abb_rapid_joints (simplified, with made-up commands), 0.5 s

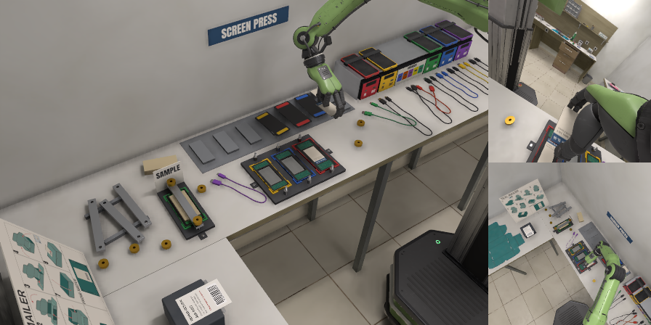R joints -58 123 71 69 46, 413 -441 205, -4 6 -100, 2 100 6, 73, tips 15 2 124, 24 90 126, 6 91 126, -10 41 59. Torso joints 763. Base. Camera 1258 428 1128, -37 -61 -70, -85 53 -1
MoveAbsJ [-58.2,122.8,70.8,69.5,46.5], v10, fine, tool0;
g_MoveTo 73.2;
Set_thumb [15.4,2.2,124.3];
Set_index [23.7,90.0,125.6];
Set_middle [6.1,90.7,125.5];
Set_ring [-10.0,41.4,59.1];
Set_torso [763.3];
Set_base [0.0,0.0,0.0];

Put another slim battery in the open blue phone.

MoveAbsJ [-58.0,122.8,70.9,69.5,46.6], v50, fine, tool0;
g_MoveTo 58.4;
Set_thumb [15.6,7.7,124.7];
Set_index [23.5,85.7,125.8];
Set_middle [6.1,88.7,125.4];
Set_base [27.5,0.0,0.0];
